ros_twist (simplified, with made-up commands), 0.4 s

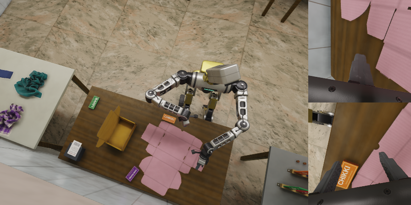R 361 -144 892, 0 1 -100, 89 46 0, 76. L 690 23 872, 68 -17 -71, -69 19 -70, 0. Base. Camera 756 -201 2440, -31 -13 -94, -22 97 -6

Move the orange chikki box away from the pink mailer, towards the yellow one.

right_twist: {linear: {x: -0.025, y: -0.127, z: -0.031}, angular: {x: -0.01, y: 0.01, z: -0.72}}
right_gripper: {position: 0.076}
left_twist: {linear: {x: 0.027, y: -0.023, z: -0.015}, angular: {x: -0.01, y: -0.02, z: -0.03}}
left_gripper: {position: 0.000}
cmd_vel: {linear: {x: 0.000, y: 0.000}, angular: {z: 0.000}}
